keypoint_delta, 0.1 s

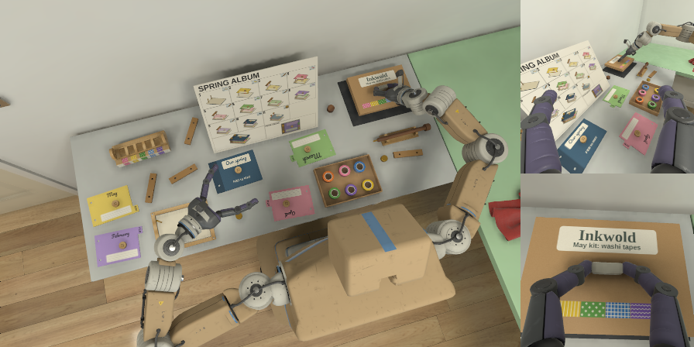R 484 1194 640, -17 76 62, 96 0 27, 34, tips 0 -26 146, 0 25 146. L -67 925 196, 65 24 72, 75 -5 -66, 126, tips 0 75 146, 0 -74 147. Base. Camera 1264, 1 97 24, 100 -1 0

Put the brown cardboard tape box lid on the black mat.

R500504501515501502486501494t500518494i500475491 L500500500500500500500500500
